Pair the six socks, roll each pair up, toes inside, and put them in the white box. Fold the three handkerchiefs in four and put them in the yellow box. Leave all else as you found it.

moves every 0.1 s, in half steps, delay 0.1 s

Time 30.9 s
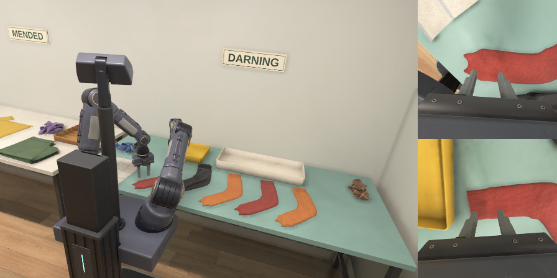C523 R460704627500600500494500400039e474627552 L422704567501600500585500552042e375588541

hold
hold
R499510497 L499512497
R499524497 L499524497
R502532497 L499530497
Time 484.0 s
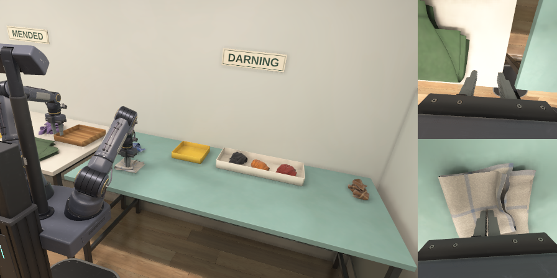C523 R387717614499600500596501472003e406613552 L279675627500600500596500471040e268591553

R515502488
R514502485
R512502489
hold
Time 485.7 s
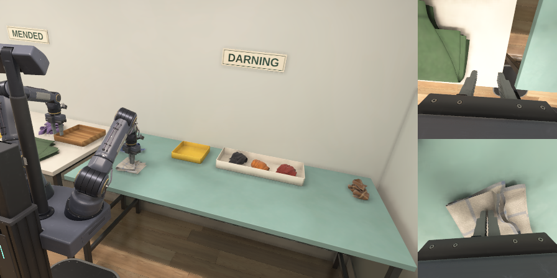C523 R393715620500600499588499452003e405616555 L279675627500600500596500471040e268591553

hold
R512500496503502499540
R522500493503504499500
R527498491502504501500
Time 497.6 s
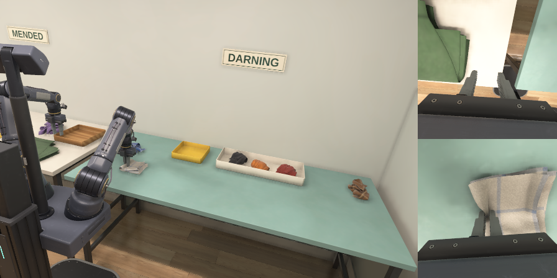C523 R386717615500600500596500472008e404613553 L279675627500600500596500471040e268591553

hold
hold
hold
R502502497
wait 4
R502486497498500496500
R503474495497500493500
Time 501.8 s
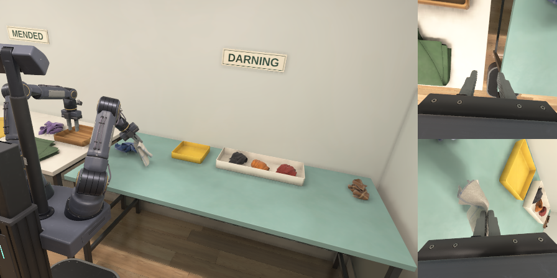C523 R408678623559575528570434529004e391598540 L302669631500600500596500471040e276592559

R524490518504474491500 L527494503
R524490518505474492500 L528494504
R523492520505474492500 L530494505
R525494521504474493500 L530494505
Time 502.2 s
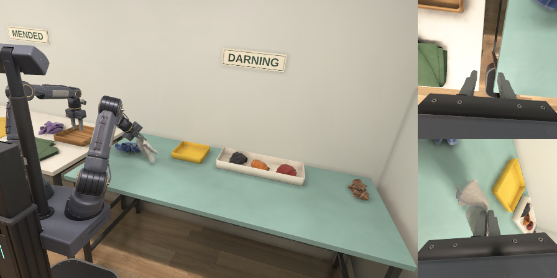C523 R413676628558571541558429540004e394597537 L308668633500600500596500471040e279593561

R526492522505474496500 L529492507
R528492523505472496500 L530494505
R527494525505472496500 L530494505
R527494525505472496500 L529494507
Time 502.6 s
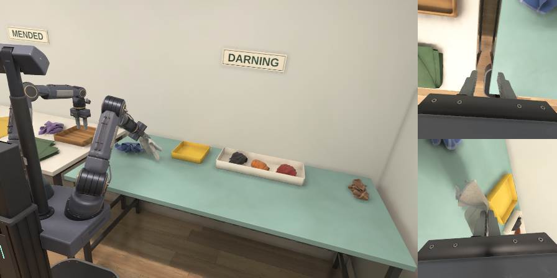C523 R418675633551567554547426548004e398596535 L314667634500600500596500471040e282594564

R526492526505474496500 L529494507
R526494526505474496500 L529494507
R526494526505472496500 L529494507
R526494526505472496500 L529496507
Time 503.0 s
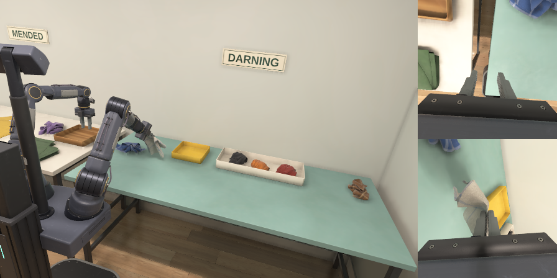C523 R424675639541564565535423554004e403596534 L320666636500600500596500471040e286596566

R524494525505474496500 L526496505
R515496514504484498500 L517498504
R505498503
hold
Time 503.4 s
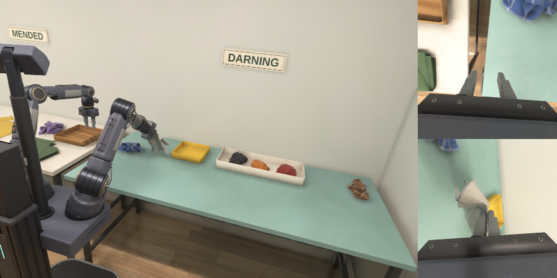C523 R428674644533562572526421556004e408598534 L325666638500600500596500471040e289597568

hold
hold
hold
R497500498
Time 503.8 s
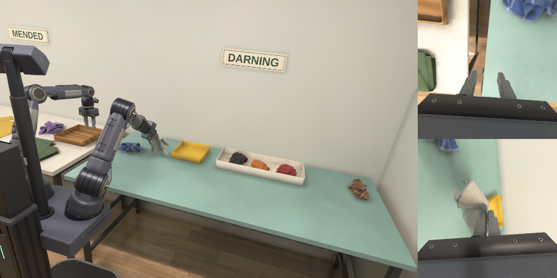C523 R428674643533561572526421556004e408598534 L325666638500600500596500471040e289597568

hold
R498500499
L499498497
hold
hold
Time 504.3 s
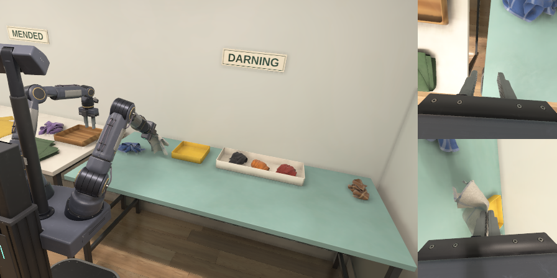C523 R428674644533562572526421556004e408598534 L325666638500600500596500471040e289597568

B500499500
B502492500
B506478500
B511463500
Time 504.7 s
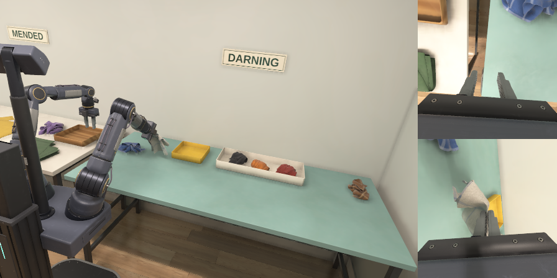C523 R429674644533561572525421556004e409598534 L326665638500600500596500471040e290597568

B514450501
B515444501
B515443501
B514449500
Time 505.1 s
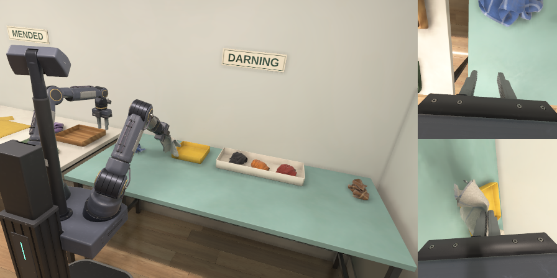C523 R451675643533562572526421556004e428598534 L348666637500600500596500472040e309597568

B512458500
B508473500
hold
hold
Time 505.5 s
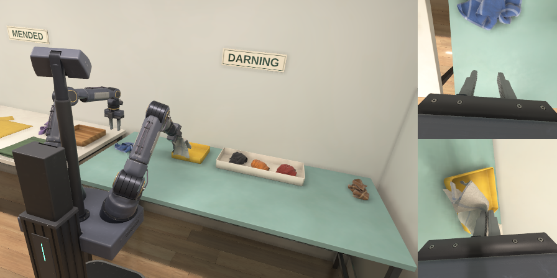C523 R467675643532562572526421556004e447598533 L364665637499600500596501472040e328597567

hold
hold
hold
hold
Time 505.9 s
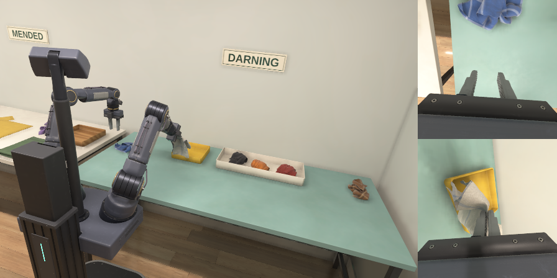C523 R466674643533561572525421556004e447598533 L363665637500600500596500472040e328597567

hold
hold
hold
R512494515503496499500
R522488531504494498500
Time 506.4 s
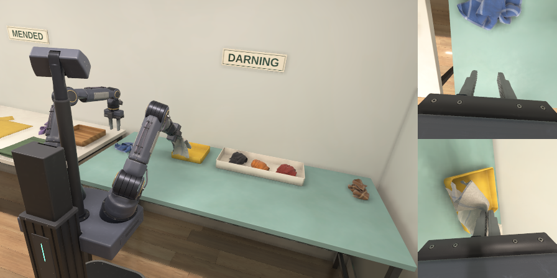C523 R467674643532561572525421556004e447598533 L363665637500600500596500472040e328597567

R529488540504492498500
R528490542504490498500
R528492542504490498500
R528492542506492499500
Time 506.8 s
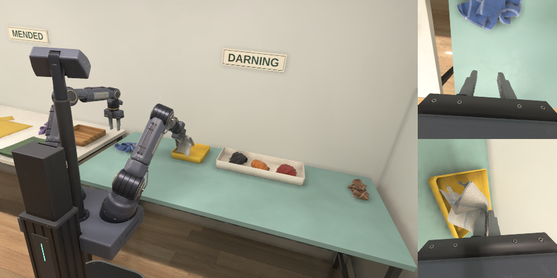C523 R472672652529559575521419555004e452602537 L363665637500600500596500472040e328597567

R528494542506492499500
R528496542506490499500
R526496544504492498500
R526498544504496498500
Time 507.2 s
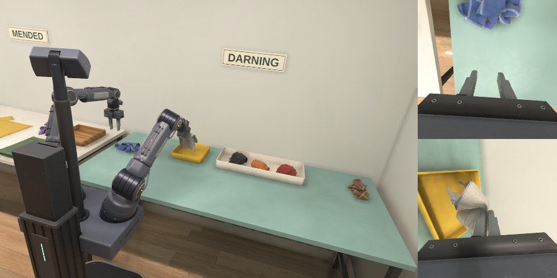C523 R478672661524557579517418554004e459609541 L363665637500600500596500472040e328597567

R522502543
R522506543503500499500
R520508542503500499500
R520510542504500498500
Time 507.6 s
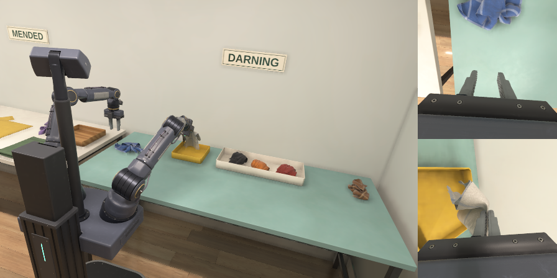C523 R483673671524555580516417553004e464619547 L363665637500600500596500472040e328597567

R518512543
R515518543503500499500
R514524540
R511530534
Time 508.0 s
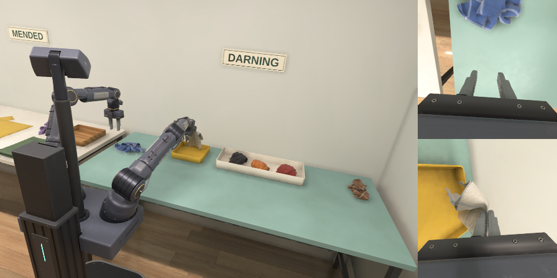C523 R487677680524554581515416552004e464631555 L363665637500600500596500472040e328597567

R508536524
R505538518500500500500
R502524508
hold
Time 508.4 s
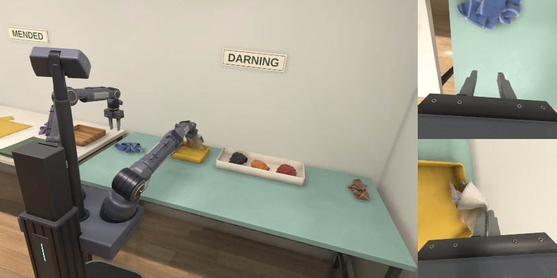C523 R489684686524554580515416552004e462643561 L363665637500600500596500472040e328597567

hold
R498498496
hold
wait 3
R499496494
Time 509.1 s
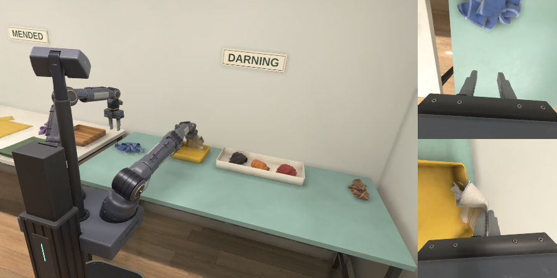C523 R489685686524554581515416552004e462644561 L363665637500600500596500472040e328597567

hold
hold
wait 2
R497508493497500501500
R496518488496500502500
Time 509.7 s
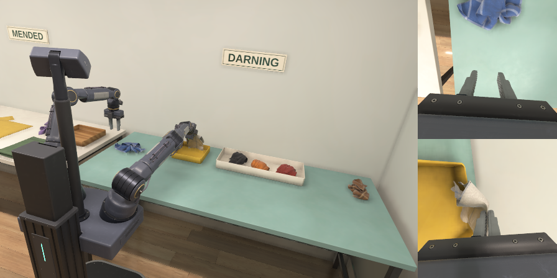C523 R489685686524554581515416552004e462644561 L363665637500600500596500472040e328597567

R494522484496500502500
R493516481496500502500
R493514478494500501500
R492512476494500501500
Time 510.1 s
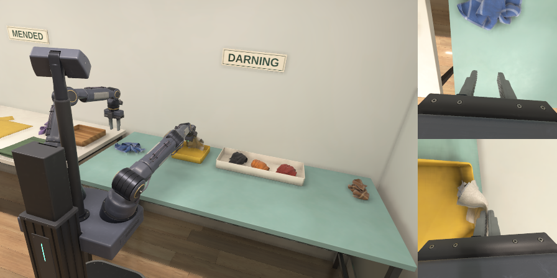C523 R488689683523557579517418554004e463642560 L363665637500600500596500472040e328597567

R491508473494500501500
R491506473494500501500
R491506473494500501500
R491508473
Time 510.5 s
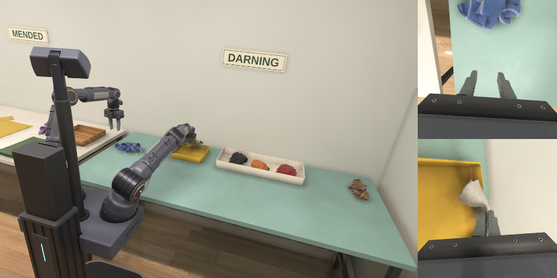C523 R486691679523560577517420558004e465637557 L363665637500600500596500472040e328597567

R493508474496500502500
R493510474494500501500
R492512476494500501500
R491514477494500501500
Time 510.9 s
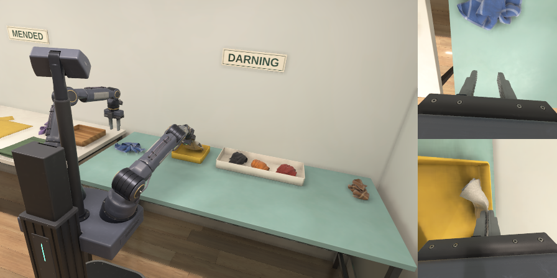C523 R485693673522563574518422560004e465633555 L363665637500600500596500472040e328597567

R492514476
R493514478496500502500
R495508485
hold
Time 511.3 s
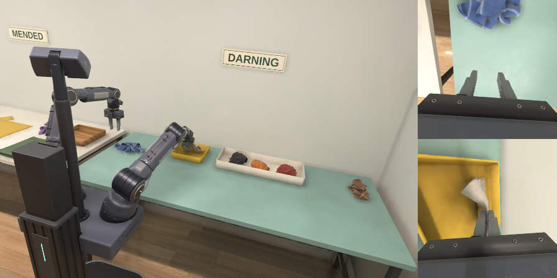C523 R483696669522565573519424563004e466630553 L363665637500600500596500472040e328597567

R499498497
hold
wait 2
R497508491498500499500
R495516482496500499500
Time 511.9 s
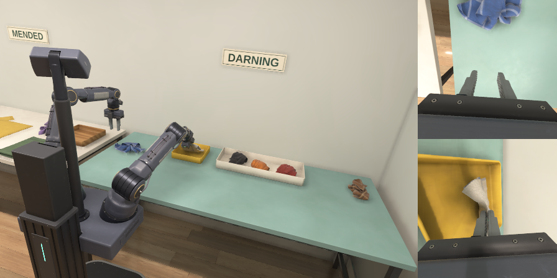C523 R483697669521566572519425563004e466630553 L363665637500600500596500472040e328597567

R493520478494500501500
R492520480494500501500
R493522481494500501500e507506500
R494522484494500501500
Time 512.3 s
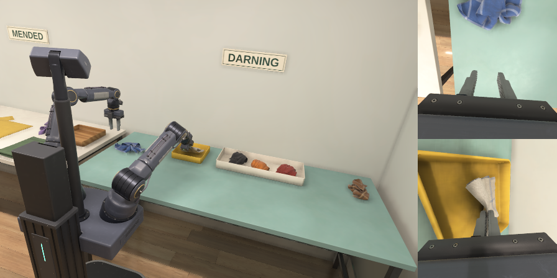C523 R482702665521569569519427566004e465629552 L363665637500600500596500472040e328597567

R495524482494500501500
R495524482493500503500
R495524485493500503500
R496526488494500501500
